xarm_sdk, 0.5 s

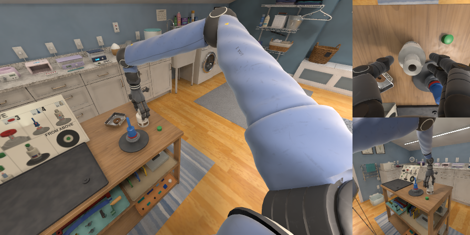R 870 -123 879, 0 0 -100, -97 -26 0, 87, tips 0 -56 177, 15 54 178, -15 54 178. Camera 135 -40 1430, 69 -32 -65, -42 -91 0
arm.set_servo_cartesian([869.8, -123.5, 879.4, 179.7, -0.2, -74.9])
arm.set_gripper_position(486)
arm.move_thumb(0.0, -55.5, 176.7)
arm.move_index(15.2, 54.0, 177.8)
arm.move_middle(-15.2, 54.1, 178.3)

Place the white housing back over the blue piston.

arm.set_servo_cartesian([870.2, -123.8, 853.6, 180.1, -0.4, -74.9])
arm.set_gripper_position(302)
arm.move_thumb(0.0, -41.2, 176.7)
arm.move_index(15.2, 39.5, 177.8)
arm.move_middle(-15.2, 40.2, 178.3)
